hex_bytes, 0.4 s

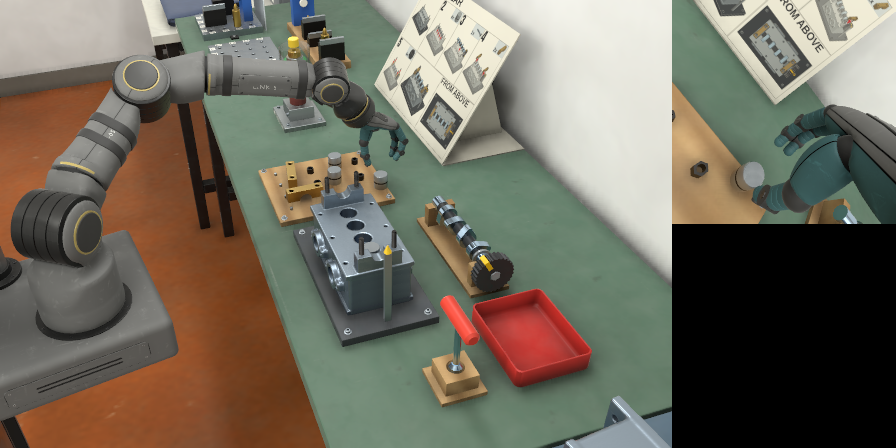R 59 712 1202, 0 100 0, 90 0 43, 44, tips 13 11 104, 20 67 105, 5 68 105. Base. Camera 784, -2 59 81, 100 4 0

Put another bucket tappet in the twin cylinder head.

80280888D8008008007E77FF8227FF7FF7EE7FF8007DC809800800800
